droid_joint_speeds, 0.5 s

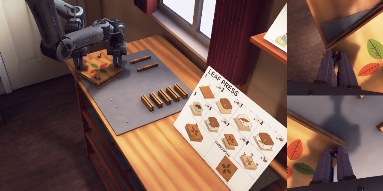R joints 1 -4 -34 79 21 -82 128, 377 -29 66, 0 0 -100, 91 -42 0, 13. L joints 4 20 -58 97 -61 -74 5, 197 40 66, 0 -1 -100, 91 -42 0, 14. Torso joints 766. Base. Camera -77 -1310 1024, 32 69 -65, 91 -42 1

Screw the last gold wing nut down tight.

[0.00, -0.17, 0.03, -0.11, 0.73, 0.09, 1.03, 1.00, 0.50, 0.05, -0.59, -0.03, -0.20, 0.32, -1.07, 1.00, -0.001, 0.000, 0.000, 0.000]
